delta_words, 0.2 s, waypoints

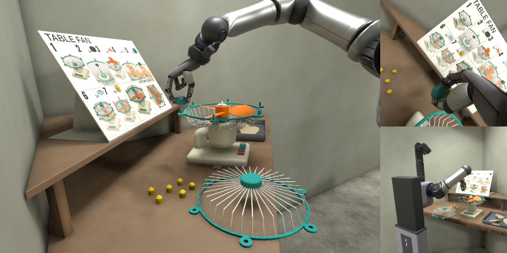R -30 108 672, 0 100 0, -97 0 24, 23, tips 13 22 104, 21 57 105, 5 58 105, -8 36 47. Base. Camera 1096, -1 27 96, 100 4 0

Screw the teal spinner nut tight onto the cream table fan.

R right 39 up 28 away 32 ccw 12 close 15t502523492i498487496m500488496r500500500 B500500500
